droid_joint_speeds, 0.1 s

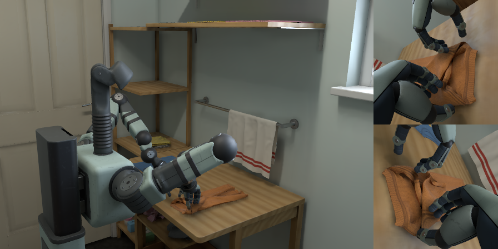R joints 127 33 58 141 45 27 -25, 391 -60 45, 7 4 -100, 81 58 8, 30, tips 12 18 105, 18 61 105, 3 61 105, -11 61 102. L joints 134 31 48 141 29 24 -35, 384 47 48, 7 -6 -100, -73 67 -10, 30, tips 12 -18 104, 17 -60 105, 4 -60 105, -11 -61 102. Torso joints 566. Base. Camera -407 -1143 726, 56 79 -25, 82 -58 1

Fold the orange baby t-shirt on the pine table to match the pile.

[-0.09, -0.02, -0.04, -0.02, -0.04, 0.09, -0.05, 0.63, 0.000, 0.000, 0.000, 0.000, 0.000, 0.000, 0.000, 0.000, 0.000, 0.000, 0.000, 0.000, -0.09, 0.00, -0.04, -0.01, -0.04, 0.08, -0.07, 0.63, 0.000, 0.000, 0.000, 0.000, 0.000, 0.000, 0.000, 0.000, 0.000, 0.000, 0.000, 0.000, 0.000, 0.000, 0.000, 0.00]
